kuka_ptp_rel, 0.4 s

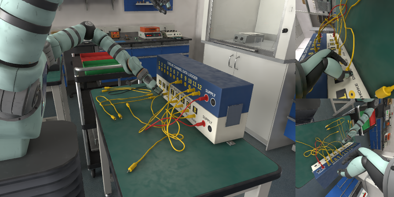R joints 169 50 -127 76 -56 88 91, 503 -98 452, 45 -38 -80, 0 90 -43, 9, tips 13 24 104, 13 54 105, 5 37 63. L joints 106 71 -115 102 7 -2 42, 616 192 52, 66 3 -75, -10 99 -6, 11, tips 13 -23 104, 13 -56 105, 6 -37 60. Torso joints 177. Base. Camera 218 -733 458, 31 87 -39, 94 -34 -1

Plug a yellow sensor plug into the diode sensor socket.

R: GRIP(8.8)
L: PTP_REL {A1 -0.12, A2 0.15, A3 0.15, A4 0.31, A5 -0.04, A6 -0.49, A7 -0.04}
L: GRIP(5.2)
L: SET_thumb({thumb_x -1.5, thumb_y -4.7, thumb_z 0.0})
L: SET_index({index_x 0.1, index_y 3.9, index_z 0.1})
